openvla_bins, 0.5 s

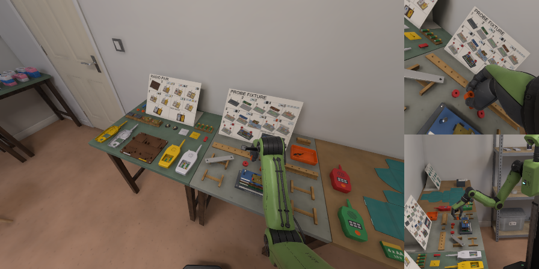R 244 109 710, 0 72 69, 28 -66 69, 11, tips 15 34 124, 24 61 125, 6 58 125, -10 43 56. Base. Camera 699, 0 -73 -69

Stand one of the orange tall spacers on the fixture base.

101 155 104 129 113 117 0 128 126 129 129 129 128 128 129 128 128 128 128 128 128 128
